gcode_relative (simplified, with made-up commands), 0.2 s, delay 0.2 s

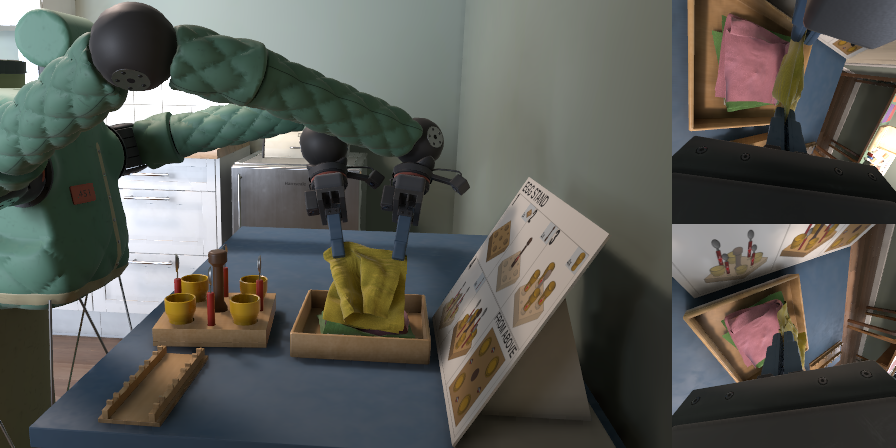R 877 -248 140, -7 -54 -84, 11 -84 53, 3. L 778 -262 140, 26 -53 -81, 11 -82 57, 2. Base. Camera 994 -1276 419, -21 95 -22, 98 22 2

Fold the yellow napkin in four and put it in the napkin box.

T1 G91 G1 X0.6 Y0.5 Z0.2 A0.0 B-0.2 C-0.1 S5.8
T2 G91 G1 X0.0 Y0.0 Z0.0 A0.0 B0.0 C0.0 S0.0
